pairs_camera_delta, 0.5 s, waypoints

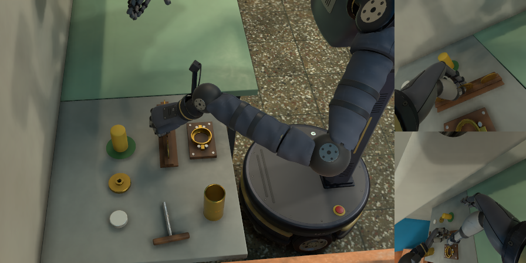R -137 -354 1305, 3 93 -37, -93 16 34, 96, tips 15 -12 123, 21 106 124, 4 106 125, -13 107 122, -28 104 102. L -90 -20 1292, -4 34 94, 99 -7 7, 0, tips 15 -37 124, 24 -52 125, 6 -52 125, -10 -40 66, -21 -39 59. Camera 1057, 1 -62 -78

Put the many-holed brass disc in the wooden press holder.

R: position x=+0 y=+0 z=+0 | L: position x=+31 y=-15 z=-28 rotation rx=-4.3 ry=-10.8 rz=+8.7 thumb thumb_x=+1 thumb_y=-7 thumb_z=-2 index index_x=-1 index_y=+4 index_z=-1 middle middle_x=+0 middle_y=+3 middle_z=-2 ring ring_x=+0 ring_y=+0 ring_z=-5 little little_x=+1 little_y=-1 little_z=-4
